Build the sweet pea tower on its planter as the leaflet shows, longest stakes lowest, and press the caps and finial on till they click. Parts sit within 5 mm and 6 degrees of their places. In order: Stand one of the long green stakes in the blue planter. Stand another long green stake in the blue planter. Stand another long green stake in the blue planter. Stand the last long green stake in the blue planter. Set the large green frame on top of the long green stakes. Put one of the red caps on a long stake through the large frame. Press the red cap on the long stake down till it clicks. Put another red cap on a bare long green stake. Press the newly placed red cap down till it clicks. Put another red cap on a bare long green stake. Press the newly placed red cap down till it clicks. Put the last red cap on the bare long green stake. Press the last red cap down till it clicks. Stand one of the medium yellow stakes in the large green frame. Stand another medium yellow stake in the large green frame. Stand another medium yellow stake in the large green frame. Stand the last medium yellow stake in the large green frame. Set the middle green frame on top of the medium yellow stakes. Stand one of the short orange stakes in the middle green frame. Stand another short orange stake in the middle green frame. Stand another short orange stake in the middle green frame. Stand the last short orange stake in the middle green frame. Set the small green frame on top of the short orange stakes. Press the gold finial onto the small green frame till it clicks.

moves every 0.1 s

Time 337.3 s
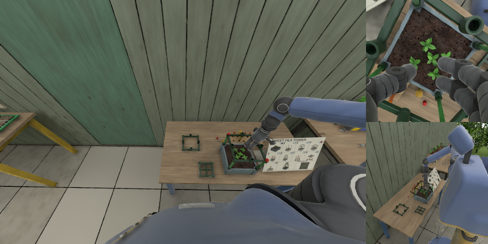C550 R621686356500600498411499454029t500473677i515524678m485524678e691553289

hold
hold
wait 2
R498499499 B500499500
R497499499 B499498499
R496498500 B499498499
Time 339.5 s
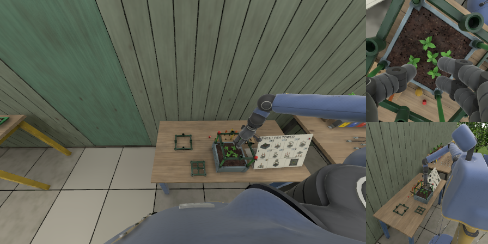C550 R603687361500600499413499451029t500473677i515524678m485524678e684556307

R482499503 B495487496
R481499504 B495486496
R480498503500499500500 B495486496
R479498503 B494486496
R480499503 B494485496
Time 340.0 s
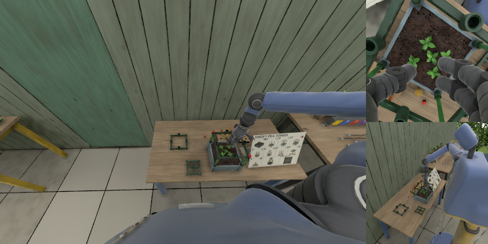C550 R593687364500600498413499450029t500473677i515524678m485524678e679558316

R479498503500499500500 B494485496
R479498504 B494485496
R478499504500499500500 B494485496
R478499504e488502518 B494484496
R478498504500499500500e488499518 B494484496
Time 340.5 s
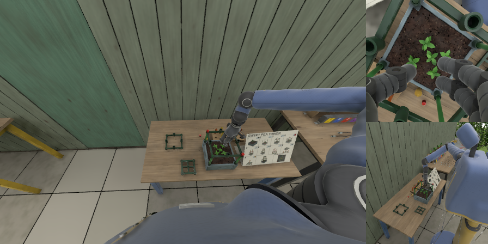C550 R581686366500600498414499449029t500473677i515524678m485524678e672560327

R478498503 B494484496
R477498503500499500500 B494484496
R477498503 B494484496
R478498503500499500500 B493484495
R478499503 B493484496
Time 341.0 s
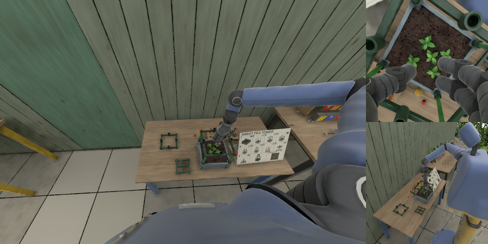C550 R570686369500600498415499447029t500473677i515524678m485524678e664561338

R478499502501499500500 B494485496
R478499503 B494485496
R478499503500499500500 B494485496
R479498502 B494485496
R480498502500499500500e488499513 B495485496
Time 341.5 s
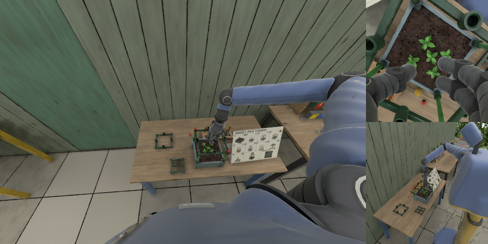C550 R558686371500600498416499446029t500473677i515524678m485524678e655563347

R480498502 B495485496
R480498503500499500500 B494486496
R481499502 B494487496
R481498501 B495487497
R482498501500499500500 B495487497
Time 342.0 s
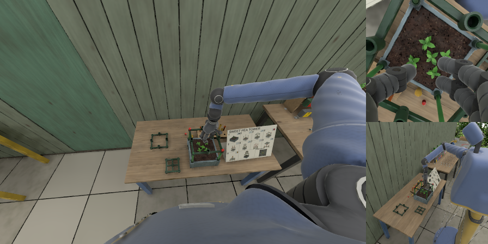C550 R547686373500600498417499445029t500473677i515524678m485524678e646563355

R482499502 B495488497
R483499501 B496489497
R484498501 B496489497
R485498501 B496489497
R486499501501499500500 B496490497
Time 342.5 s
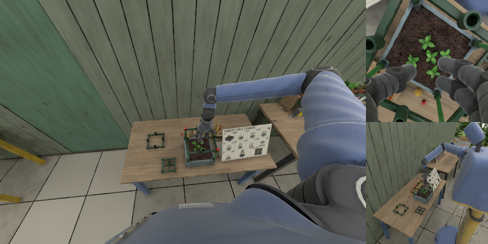C550 R539686374500600498417499444029t500473677i515524678m485524678e638565360

R487499501e492500506 B496491497
R488499500e491499506 B497491498
R488498500 B497492498
R489498501500499500500 B497493498
R490498500 B498494498
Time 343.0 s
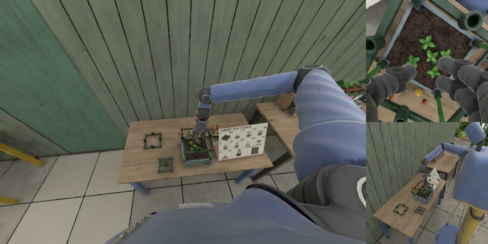C550 R533686375500600499418499443029t500473677i515524678m485524678e632565365

R491498499 B498494499
R493499500 B498495499
R494499500 B498496499
R495499499 B499497499
R496498499 B499497499
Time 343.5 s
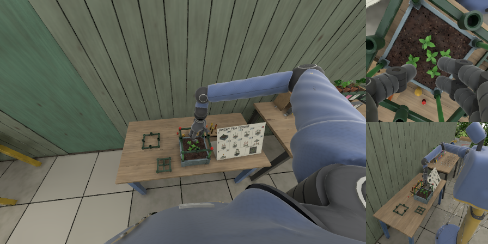C550 R529686375500600499418499442029t500473677i515524678m485524678e629565366

R497498499
R498499499
hold
hold
hold
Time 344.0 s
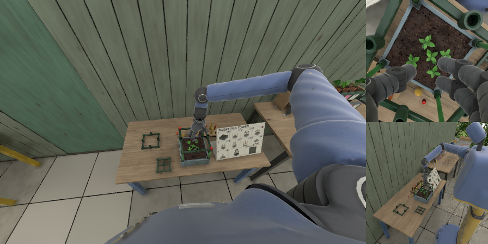C550 R528686376500600499418499442029t500473677i515524678m485524678e629566367

hold
R499492500e501489501
R497486502e498479504
R491482509e493481506
R486483515e484479510
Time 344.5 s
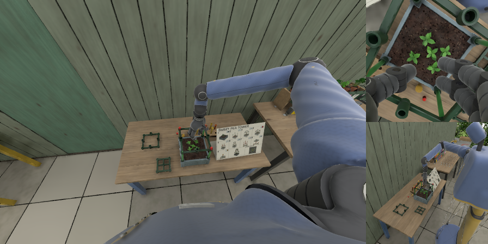C550 R527682378500600499418499442029t500473677i515524678m485524678e627559369

R480487525e476476514
R475491532e471485515
R472493537e471493514
R470494540501500500500e470498513
R470498540e466502514
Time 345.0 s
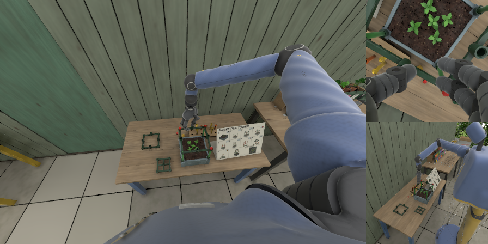C550 R515678394500600498418499442029t500473677i515524678m485524678e611551377

R470505539e463505514
R471515537e463512512
R473522534e465517510
R477533529502500500500e466522508
R481540524
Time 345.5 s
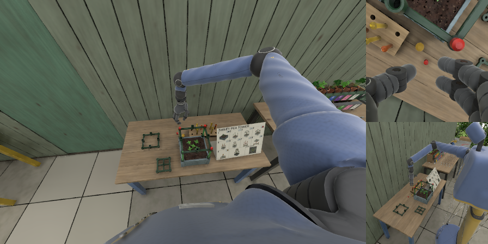C550 R500685416501600498418500442029t500473677i515524678m485524678e590557383

R484542521e474535502
R486545517
R488547515
R489548513
R491549510
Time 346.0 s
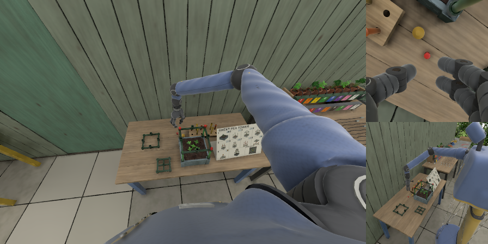C550 R491714427501600498418500442029t500473677i515524678m485524678e575575383

R493550508
R496548505e477531494
R497543502
R499531500
R500519499
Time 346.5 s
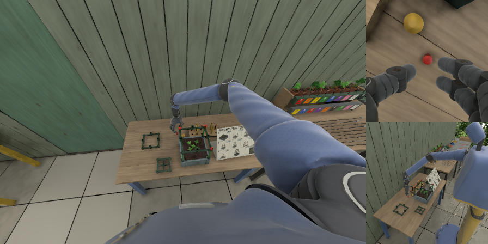C550 R489738431501600499418500442029t500473677i515524678m485524678e563590381

R500507498
hold
hold
R500499499
hold
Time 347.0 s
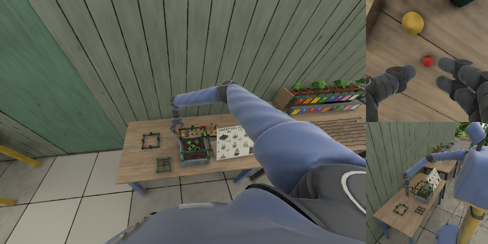C550 R489740431501600500418500442029t500473677i515524678m485524678e563592380

hold
hold
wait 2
R500503499
R501509499500500499500
R501517499
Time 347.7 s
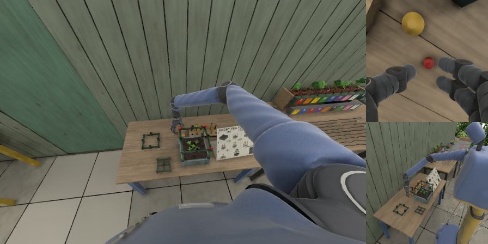C550 R490742431501600500418501442029t500473677i515524678m485524678e562593380

R500521499
R500518498501500500500
R500510499
R500505499
hold
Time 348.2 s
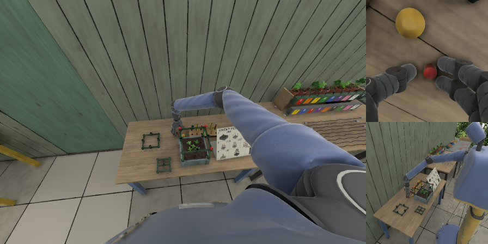C550 R490751431501600500418501442029t500473677i515524678m485524678e559599378

hold
hold
Rt500506500i500495500m500494500
hold
Rt500506500i500495500m500494500
Rt500506500i500494500m500494500
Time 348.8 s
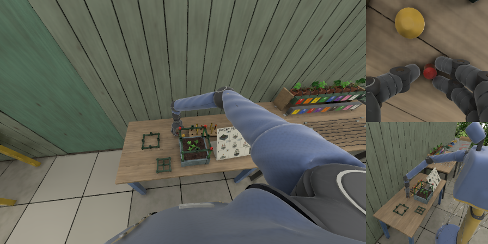C550 R490751431501600500418501442018t500479677i515520678m485519679e559599378

Rt500506500i500494500m500494500
Rt500506500i500494500m500494500
Rt500506500i500494500m500494500
Rt500503499i500498499m500498499
Rt500505497i500496498m500496498
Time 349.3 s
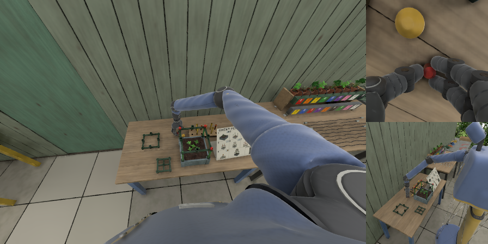C550 R490751431501600500418501442008t500484678i515515679m485514679e559599378

Rt500506496m500495497
Rt500507497i500494498m500494498
hold
hold
R499491498
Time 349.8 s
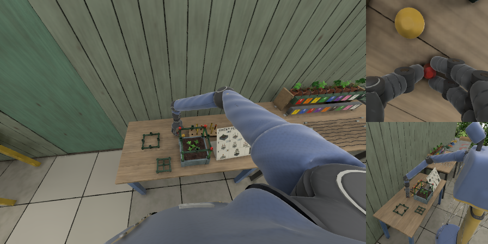C550 R490751431501600500418501442007t500485677i515514678m485513679e559599378

R499483498
R500470499e506481507
R501459499
R500450498
R500448495
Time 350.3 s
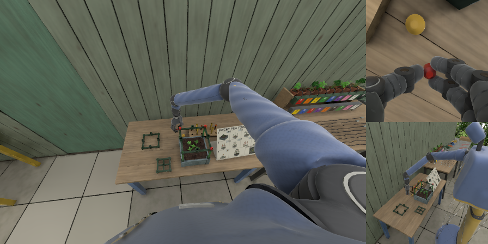C550 R490733430501600501418501442007t500485677i515514678m485513679e567587381

R501447492
R501447489e517470505
R501448485e514470505
R502449482e516473503
R503451478e519475501
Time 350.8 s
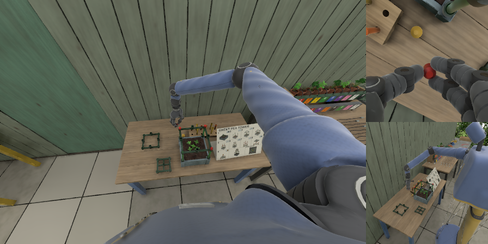C550 R490708425501600501418501442007t500485677i515514678m485513679e579570384

R504453475e519475500
R504455471
R504458467
R505464462e516480498
R506469457e511469499
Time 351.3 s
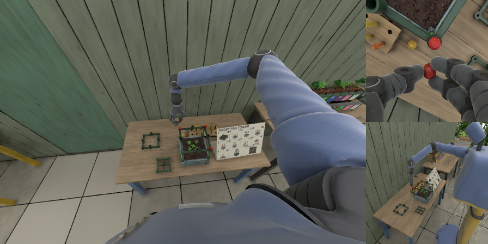C550 R493682408501600501418501442007t500485677i515514678m485513679e590557383

R507478453e510474499
R507486449
R508496447
R508501448
R508507447e507507498
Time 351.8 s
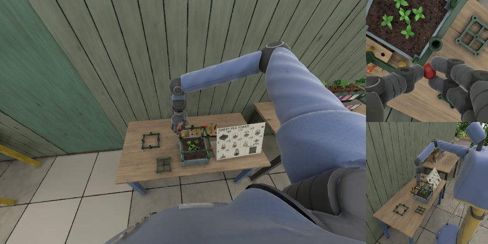C550 R498676384501600501418502442007t500485677i515514678m485513679e597551382

R507508448e503507499
R506508449
R507508451
R506506462
R504508470
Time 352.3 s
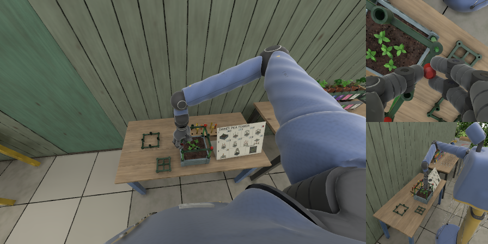C550 R502679355501600501418501442007t500485677i515514678m485513679e597554382

R502509482
R500510491
R499507496499500500500e502503498
Re504498499
R499499499
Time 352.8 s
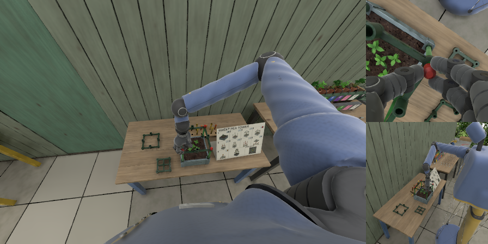C550 R503685350501600500418501442007t500485677i515514678m485513679e596559382

hold
hold
hold
R500500499
R500502499500500501500
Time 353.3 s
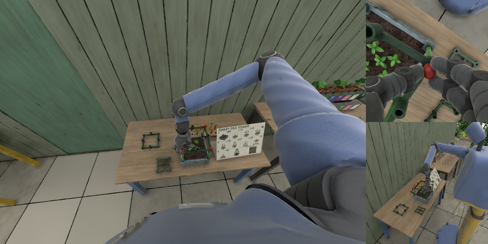C550 R503685350501600500418500442007t500485677i515514678m485513679e596559382

R500503499500500502500
R500504499
R499504499
R498504499
R499504499
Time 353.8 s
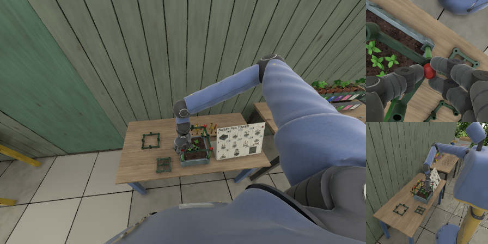C550 R503688350499600499418499442007t500485677i515514678m485513679e598562381

R499504499
R499503499
hold
R500499498
hold
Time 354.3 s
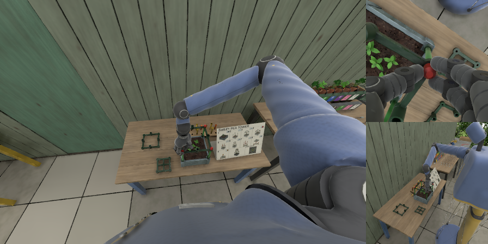C550 R503690350499600500418499442007t500485677i515514678m485513679e598563381

hold
R499499499t500503499i500497499m500497499
Rt500501500i500499500m500499500
Rt500499500i500502500m500502500
Rt500497500i500503500m500503500
Rt500496500i500504500m500504500
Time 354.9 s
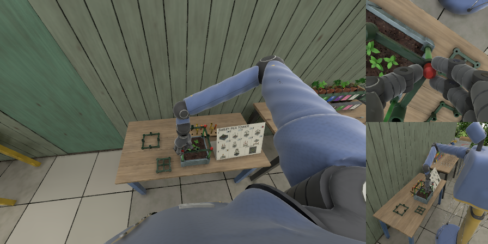C550 R503690350499600500418499442010t500483677i515516679m485515679e598563381

Rt500492500i500508500m500509500
Ri500508500m500509500
Ri500505499m500506499
hold
hold
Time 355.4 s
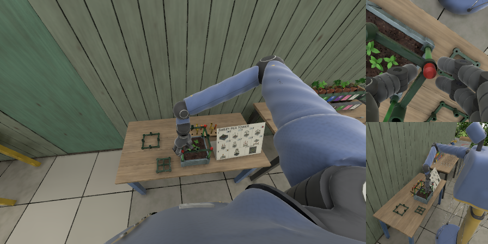C550 R503690350499600500418499442026t500475677i515524678m485524678e598563381

R499496499
R499491499
R498487498
R497486497
R493490494500500499500
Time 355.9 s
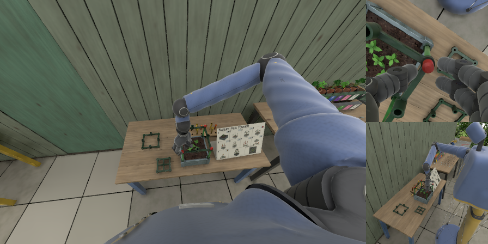C550 R502685350499600500418499442027t500475677i515524678m485524678e598560381

R488495490
R485499489500500499500e479498505
R486500491500500498500e478495506
R491500493e485494504
hold
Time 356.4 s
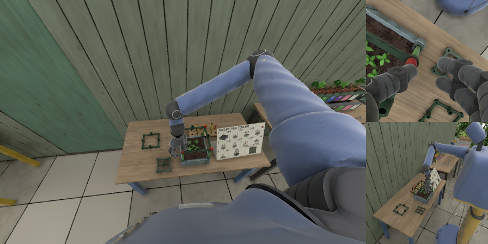C550 R497685346502600500418501442027t500475677i515524678m485524678e587558384

hold
hold
hold
hold
hold
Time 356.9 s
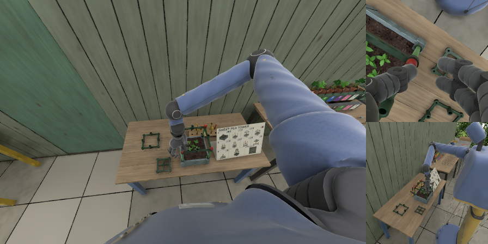C550 R497685345501600499418501442027t500475677i515524678m485524678e586558384

R497499499
hold
hold
hold
hold
R499502498
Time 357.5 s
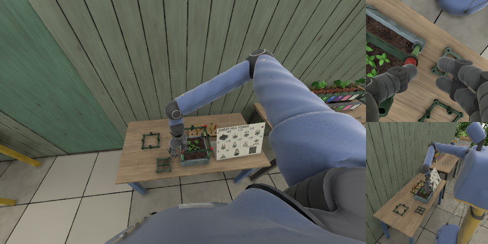C550 R496685346501600499418501442027t500475677i515524678m485524678e586558384

R499504498
R499504499
R499506499
R500508499
R500509499t500497501
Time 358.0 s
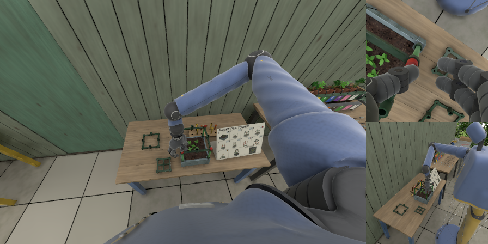C550 R496686346502600500418502442023t500478675i515524678m485524678e585559385

R500510498
R499511498t500495502
R499499499500500500500t500494503
R499499498499500501500t500493504
Rt500497502
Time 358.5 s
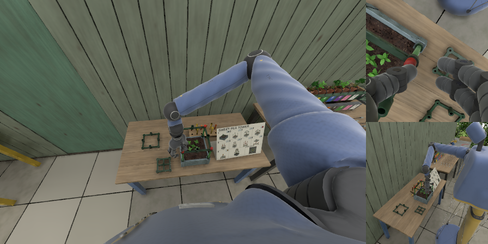C550 R496686346503600501418503442027t500474676i515524678m485524678e584559385

Rt500498501
R500501498t500499501
hold
Rt500499501
Rt500499501
hold
Rt500498501i500501500
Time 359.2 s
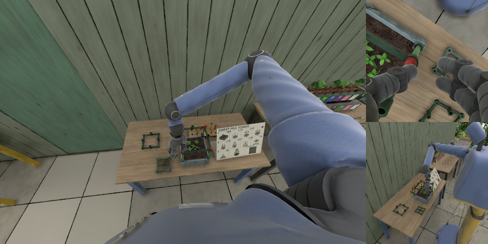C550 R496686346502600500418502442026t500475677i515524678m485524678e585559385

R500496499t500497501
R501490500
R506486505500500501500t500499500
R513485512t500501499
R520489519
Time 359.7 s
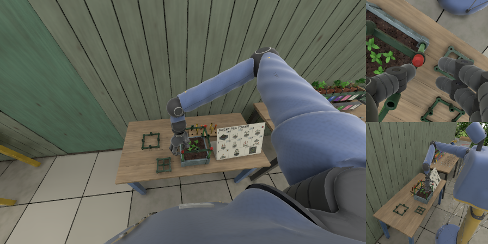C550 R500681349501600500418501442029t500473677i515525678m485524678e591555383

R525495525e539491490
R530498531e543492487
R534499535500500500500e547493484
R535499536e546493483
R535498535
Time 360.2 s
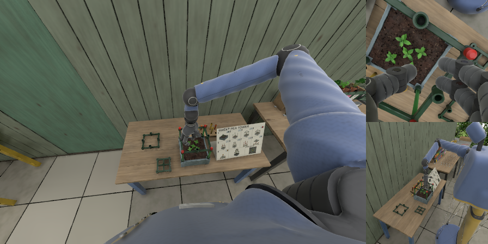C550 R517680367501600499418500442028t500474677i515525678m485524678e613551376

R535497536500500500500
R535498536
R536498536e531496483
R536498536e528494484
R535498535e525496485
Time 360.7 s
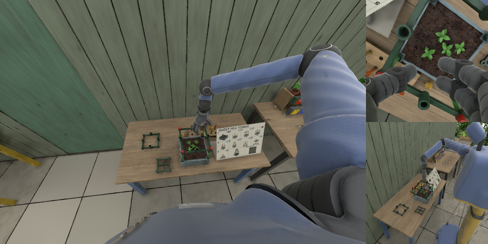C550 R537680387500600499418499442028t500474677i515525678m485524678e631548366

R535498536501500500500e521498486
R535500536e520500487
R535504535e514502490
R534511534e511505493
R532517533e506509496
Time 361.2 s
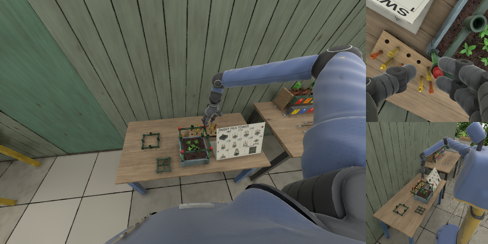C550 R557682408500600499418499442028t500474677i515525678m485524678e640547360

R530524530
R528529528501501500500
R524535524e495517503
R519540519
R513543513
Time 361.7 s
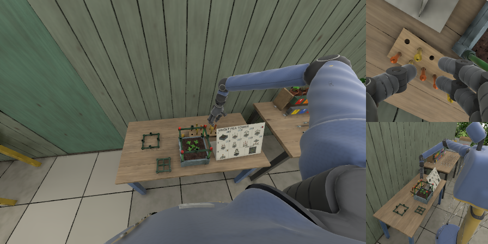C550 R571701423499600498418499443028t500474677i515525678m485524678e638556361

R507542507
R503531503
R500520500
R499509498
hold
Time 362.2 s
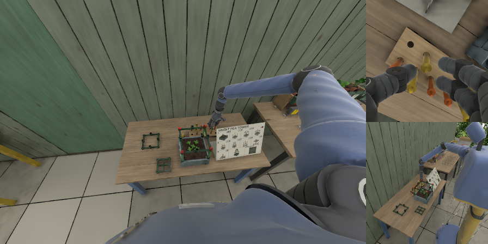C550 R574717425500600499418499443028t500474677i515525678m485524678e635565362

hold
hold
R499505500e494503504
R499512500500499499500
R499519500
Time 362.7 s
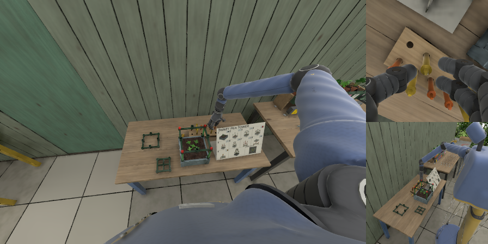C550 R574719426500600499418500442028t500474677i515525678m485524678e633565364

R499524500
R499522498
R499513498
R500505499
R499500499501500500500
